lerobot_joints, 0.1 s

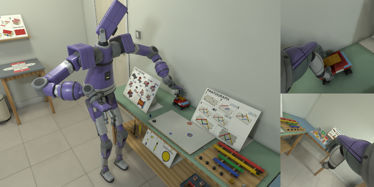R joints 13 74 -15 130 -163 52 -122, 457 -317 290, 40 -9 -91, 92 4 40, 42, tips 15 18 124, 24 75 125, 6 76 125, -10 40 66. L joints 35 73 -63 90 18 -51 136, 397 517 64, 31 -9 -95, -23 -97 2, 25, tips 16 -20 107, 17 -75 108, 6 -44 75, -10 -41 68. Torso joints 518. Base. Camera 1217 -854 981, -61 63 -48, 72 69 -1
{"right_j1.pos": 13.1, "right_j2.pos": 74.2, "right_j3.pos": -14.7, "right_j4.pos": 130.1, "right_j5.pos": -162.9, "right_j6.pos": 52.3, "right_j7.pos": -122.0, "right_grip.pos": 44, "right_thumb_x.pos": 15.1, "right_thumb_y.pos": 18.0, "right_thumb_z.pos": 124.0, "right_index_x.pos": 23.9, "right_index_y.pos": 75.0, "right_index_z.pos": 125.4, "right_middle_x.pos": 6.2, "right_middle_y.pos": 75.6, "right_middle_z.pos": 124.9, "right_ring_x.pos": -9.8, "right_ring_y.pos": 40.3, "right_ring_z.pos": 66.1, "left_j1.pos": 35.2, "left_j2.pos": 73.2, "left_j3.pos": -63.1, "left_j4.pos": 90.2, "left_j5.pos": 18.5, "left_j6.pos": -51.5, "left_j7.pos": 135.7, "left_grip.pos": 26, "left_thumb_x.pos": 16.4, "left_thumb_y.pos": -19.5, "left_thumb_z.pos": 106.5, "left_index_x.pos": 16.9, "left_index_y.pos": -74.6, "left_index_z.pos": 108.0, "left_middle_x.pos": 5.7, "left_middle_y.pos": -44.0, "left_middle_z.pos": 74.8, "left_ring_x.pos": -10.1, "left_ring_y.pos": -40.7, "left_ring_z.pos": 67.6, "t1.pos": 518.3, "forward.pos": 0.0, "left.pos": 0.0, "turn_left.pos": 0.0}

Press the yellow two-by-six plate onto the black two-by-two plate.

{"right_j1.pos": 13.1, "right_j2.pos": 74.3, "right_j3.pos": -14.7, "right_j4.pos": 130.1, "right_j5.pos": -162.9, "right_j6.pos": 52.3, "right_j7.pos": -122.0, "right_grip.pos": 44, "right_thumb_x.pos": 14.6, "right_thumb_y.pos": 17.6, "right_thumb_z.pos": 124.0, "right_index_x.pos": 24.3, "right_index_y.pos": 74.8, "right_index_z.pos": 125.4, "right_middle_x.pos": 6.2, "right_middle_y.pos": 75.6, "right_middle_z.pos": 124.9, "right_ring_x.pos": -9.7, "right_ring_y.pos": 40.3, "right_ring_z.pos": 66.2, "left_j1.pos": 35.4, "left_j2.pos": 74.7, "left_j3.pos": -62.6, "left_j4.pos": 92.1, "left_j5.pos": 19.4, "left_j6.pos": -52.2, "left_j7.pos": 135.3, "left_grip.pos": 25, "left_thumb_x.pos": 17.0, "left_thumb_y.pos": -19.8, "left_thumb_z.pos": 106.6, "left_index_x.pos": 16.9, "left_index_y.pos": -74.5, "left_index_z.pos": 108.1, "left_middle_x.pos": 6.1, "left_middle_y.pos": -43.5, "left_middle_z.pos": 74.4, "left_ring_x.pos": -10.1, "left_ring_y.pos": -40.0, "left_ring_z.pos": 67.3, "t1.pos": 518.3, "forward.pos": 0.1, "left.pos": 0.1, "turn_left.pos": 0.0}
